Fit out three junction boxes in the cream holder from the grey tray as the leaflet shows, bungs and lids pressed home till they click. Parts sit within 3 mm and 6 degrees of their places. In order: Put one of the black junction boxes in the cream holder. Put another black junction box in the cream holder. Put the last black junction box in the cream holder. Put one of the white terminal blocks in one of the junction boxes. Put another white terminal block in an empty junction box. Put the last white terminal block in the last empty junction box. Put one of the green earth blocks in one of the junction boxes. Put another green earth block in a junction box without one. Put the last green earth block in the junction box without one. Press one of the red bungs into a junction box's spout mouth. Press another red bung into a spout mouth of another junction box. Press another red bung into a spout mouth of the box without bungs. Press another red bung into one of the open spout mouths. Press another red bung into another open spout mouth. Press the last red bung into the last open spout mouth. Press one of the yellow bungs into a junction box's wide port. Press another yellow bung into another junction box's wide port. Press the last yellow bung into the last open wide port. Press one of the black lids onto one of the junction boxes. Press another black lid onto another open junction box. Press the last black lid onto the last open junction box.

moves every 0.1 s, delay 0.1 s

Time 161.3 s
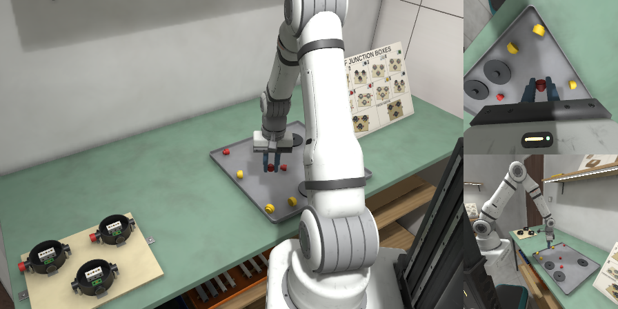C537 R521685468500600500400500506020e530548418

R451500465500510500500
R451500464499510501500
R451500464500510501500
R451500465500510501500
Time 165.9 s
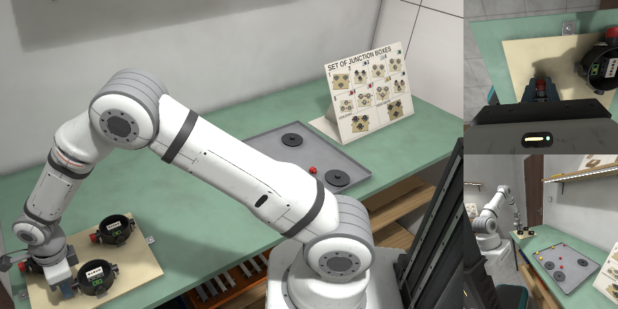C537 R401701379500600500446500584020e461571371

R502500501
R501500500
hold
hold
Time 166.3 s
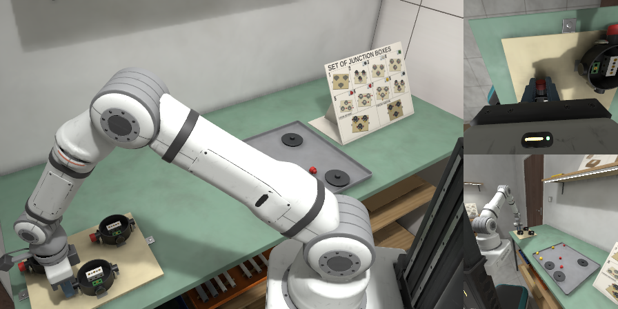C537 R401701379500600500446500584020e461571371

R501500500500500500510
R501500500500500500508
hold
hold
hold
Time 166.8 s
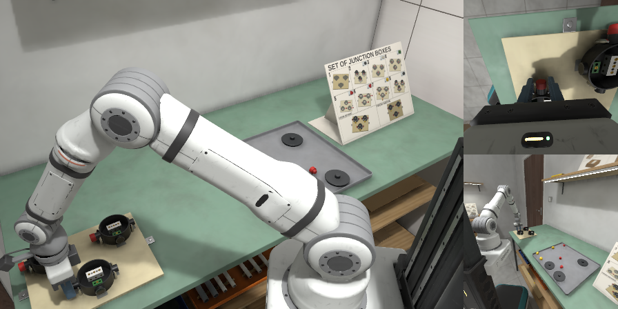C537 R402701379500600500446500584028e461571371

hold
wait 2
R500488500
R501477501
R507467506500502500500
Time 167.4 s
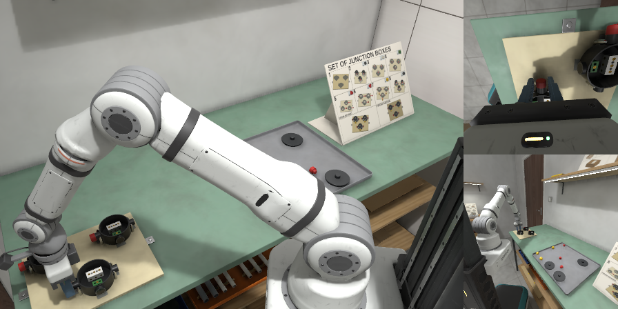C537 R401696379500600500446500584028e463568370

R516467513500503500507
R528473524500505500500
R539483532500506500500
R545493536500507499500
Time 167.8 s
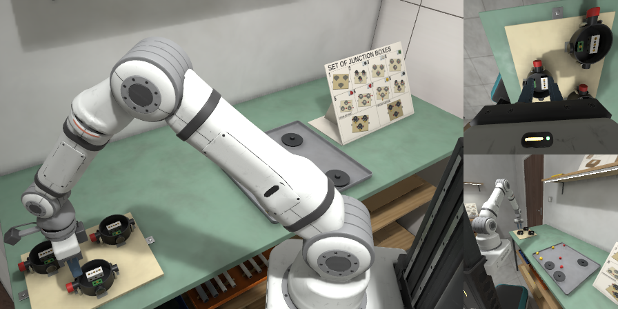C537 R412686387500600500451500587035e472558375

R545498537500506499500
R545500537500506500500
R545500537500507500500
R546499537500507499500
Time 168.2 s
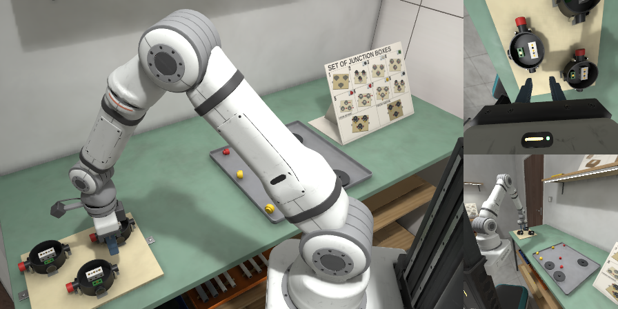C537 R427685401500600500458500591035e479553381

R545500537500507499500
R545500537500506500500
R545500537501507500500
R545499537501507499500
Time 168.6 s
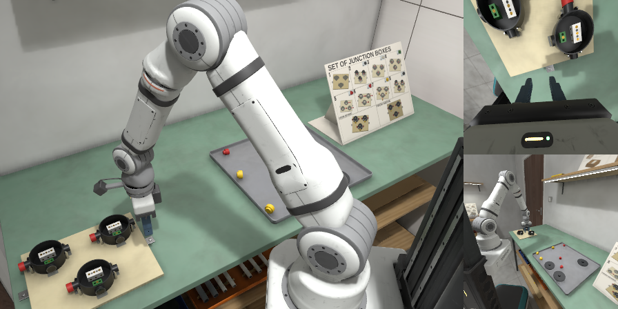C537 R448685418500600500468500595035e491548392

R545500537500506499500
R545500538500506500500
R546500538500507500500
R546500537501507499500
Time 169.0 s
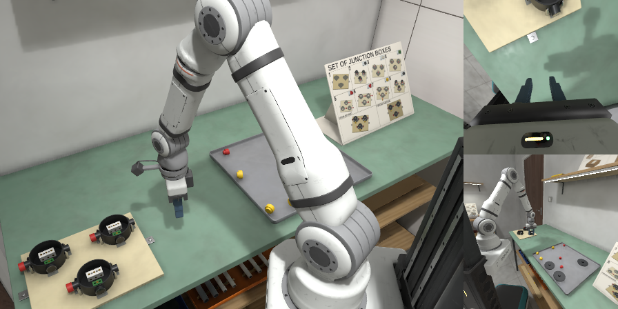C537 R466685433499600499478501597035e500546401

R546500537501506499500
R545500537501506499500
R545500537500507499500
R545500537500507499500
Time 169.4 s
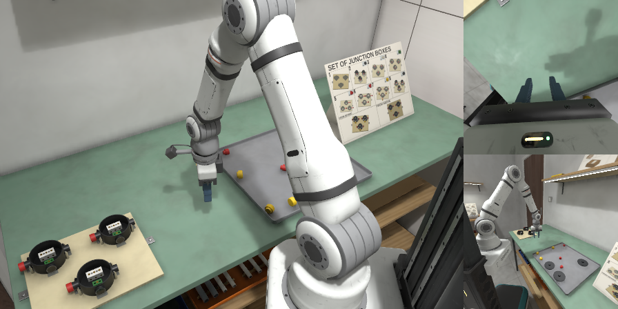C537 R484685448500600500487500599035e510547409

R546500538500507500500
R546500538501506500500
R546500537501506499500
R545499537500506499500
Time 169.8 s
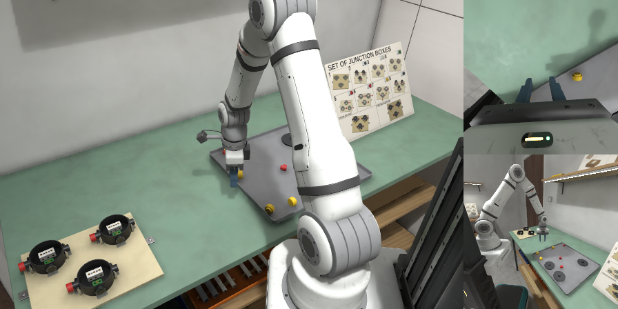C537 R503685463500600500496500600035e521548417

R545499537500507499500
R545500537500507500500
R545500537501507500500
R545501537500507499500
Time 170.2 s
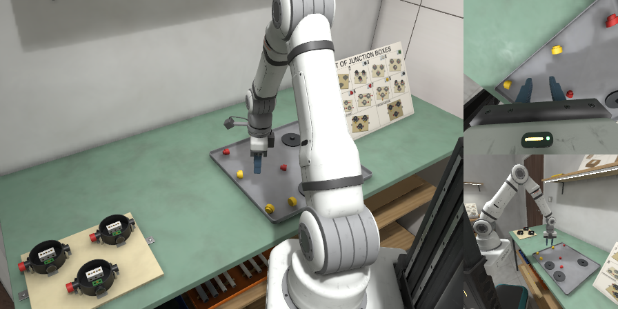C537 R521685478499600499505501600035e531552424

R545502537500506499500
R543507535500506499500
R539512531501506500500
R528520523501505500500
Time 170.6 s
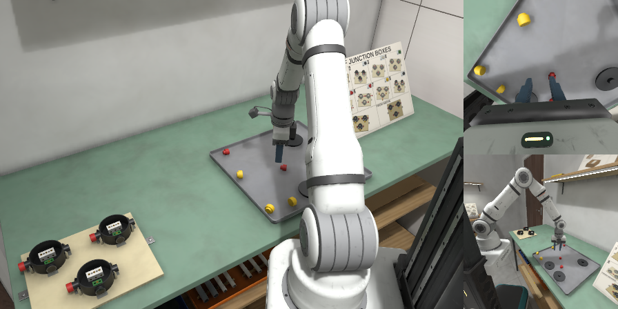C537 R538688493500600499514501599035e541559432

R517525514501504500500
R507518506500503499500
R501507502
hold
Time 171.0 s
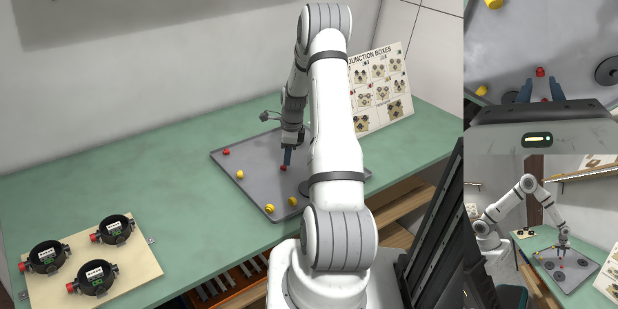C537 R542695497500600499518501598035e543565437

hold
R500500500
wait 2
R500507500
R500513499
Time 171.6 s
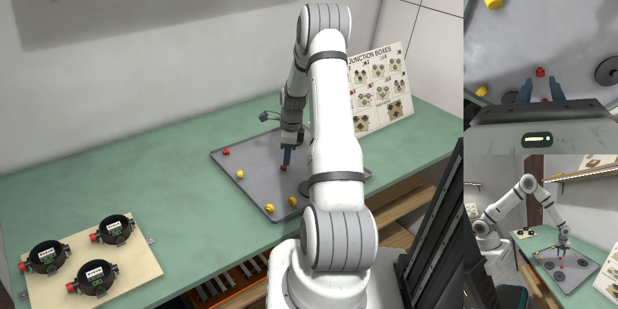C537 R542695497500600500518500598035e543565438

R500518499500499500500
R500517500
R500516500
R500512500
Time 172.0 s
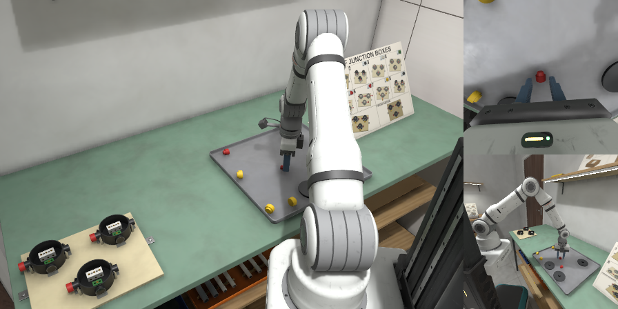C537 R542702496500600500518500598035e543569441

R500507500
hold
hold
R500499500500500500465
hold
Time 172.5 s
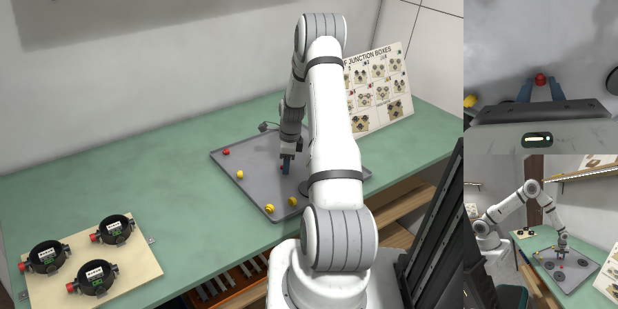C537 R542704496500600500518500598035e543571442

hold
hold
hold
hold
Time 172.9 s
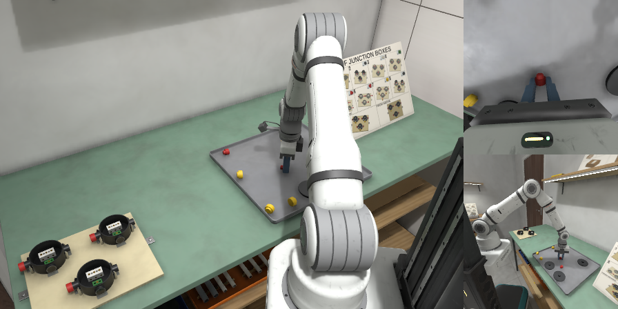C537 R542704496500600500518500598020e543571442

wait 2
R500489500
R499477499
R495466497500498500500
R489463493500496500500
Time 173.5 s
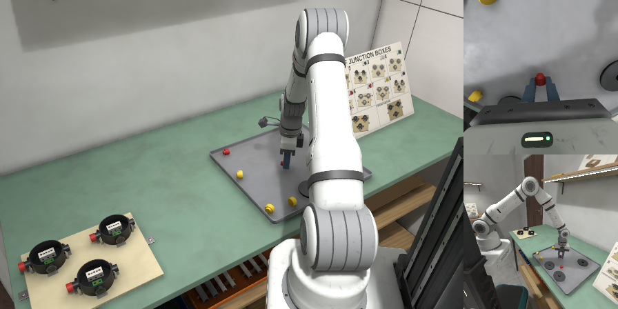C537 R541696496500600500517500599020e542565438

R475466487500493500500
R462474480500492500500
R453486475500491500500
R451494474499491500500
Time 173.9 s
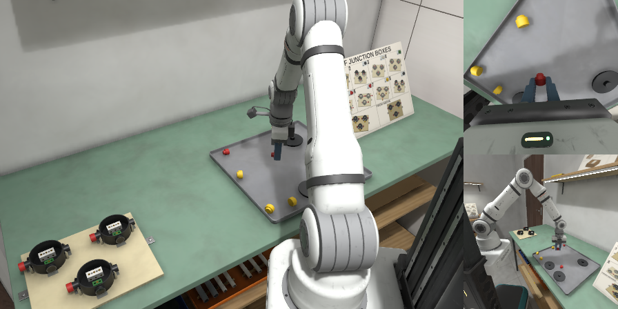C537 R528686489501600501506499600020e535556429

R450498473499491500500
R450499473500491501500
R450500472500491501500
R450500473500491501500
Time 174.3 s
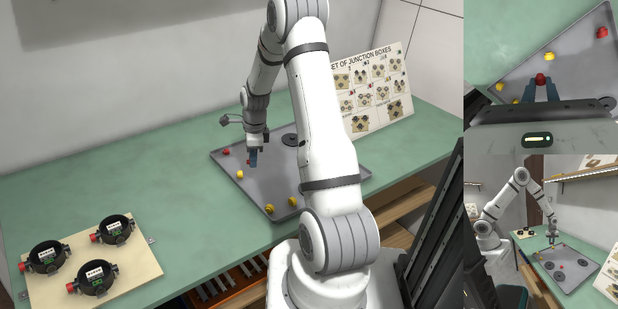C537 R508685477501600500493500600020e524553423

R450500473499491500500
R449500473499491500500
R450500473500491501500
R450500473500491501500
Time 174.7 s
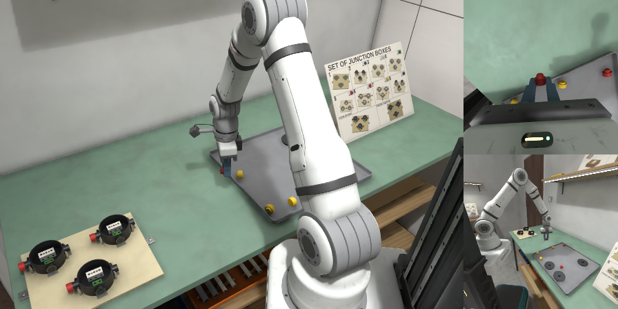C537 R488685466501600500480500598020e513552418

R450500473500491501500
R450500473500491500500
R450500473500491500500
R450499473499491501500
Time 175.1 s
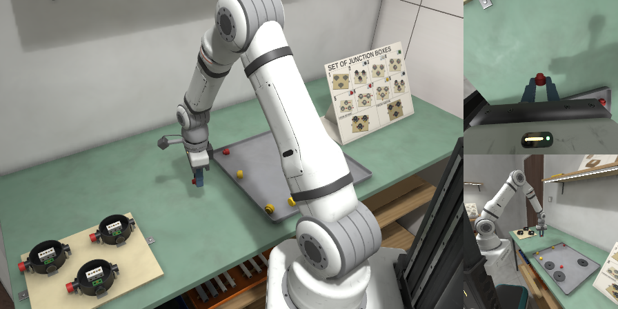C537 R468685455501600500468500595020e502552411

R450499473499491501500
R450500473500491500500
R451502473500492500500
R453504474500492501500
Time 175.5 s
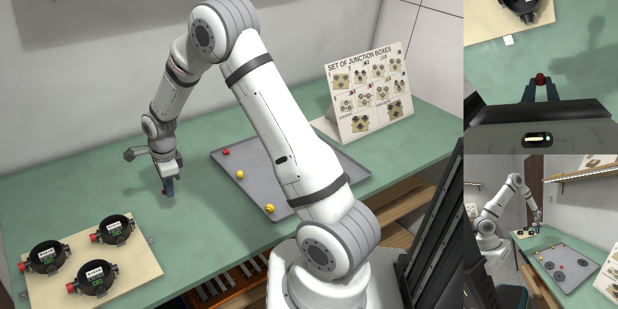C537 R448685444501600500457500590020e491555405

R459511477499492501500
R466519482500492501500
R480525490500494500500
R493526496500496500500
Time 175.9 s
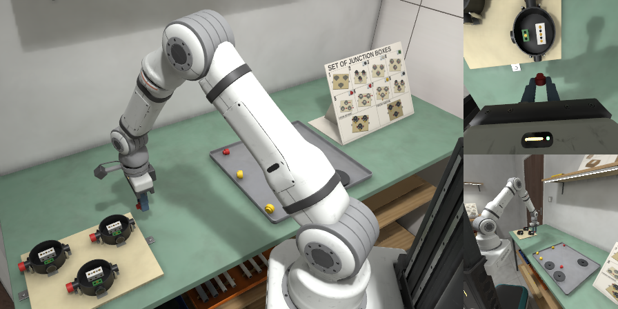C537 R434692436501600500448500585020e482561403

R500524500
R501521500
R500513500
hold
